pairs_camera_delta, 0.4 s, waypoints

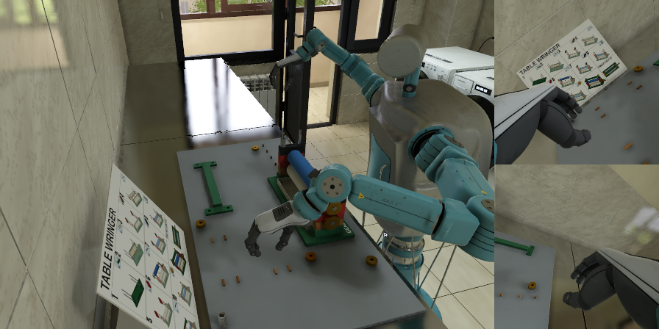R 136 -316 1460, -16 94 30, -97 -21 13, 29, tips 15 25 125, 21 68 125, 4 69 125. L 47 184 811, -9 79 61, 98 -5 21, 36, tips 15 -22 124, 21 -72 126, 4 -72 125. Base. Camera 713, -2 -87 -50

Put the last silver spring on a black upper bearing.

R: position x=+0 y=+0 z=+0 rotation rx=+0.1 ry=-0.1 rz=-0.1 grip=-1 thumb thumb_x=+0 thumb_y=+0 thumb_z=+0 index index_x=+0 index_y=-1 index_z=+0 middle middle_x=+0 middle_y=+0 middle_z=-1 | L: position x=-102 y=+106 z=-42 rotation rx=-7.9 ry=+1.0 rz=-7.0 grip=+1 thumb thumb_x=+0 thumb_y=+0 thumb_z=+0 index index_x=+0 index_y=+0 index_z=+0 middle middle_x=+0 middle_y=+0 middle_z=+0 | base forward=+0 left=+0 turn_left=+0.0
